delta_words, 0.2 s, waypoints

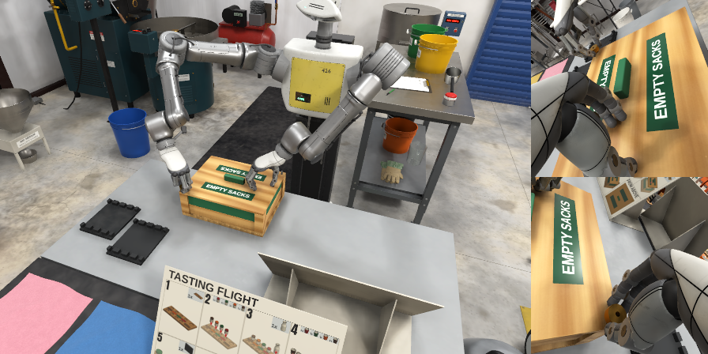R -276 787 987, 0 100 0, 57 0 -82, 18, tips 16 32 134, 27 66 136, 7 67 135, -11 46 60. L 11 789 1016, -1 100 0, 99 1 12, 50, tips 13 -18 134, 25 -84 135, 7 -84 135, -11 -84 131. Base. Camera 918, 1 60 80, 100 -2 0

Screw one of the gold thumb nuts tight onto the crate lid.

R right 0 cw 11 close 15t499518494i497488495m499491496r500500500 L down 3 tipaway 0 close 1t500500500i500500500m500501500r500501500 B500500500
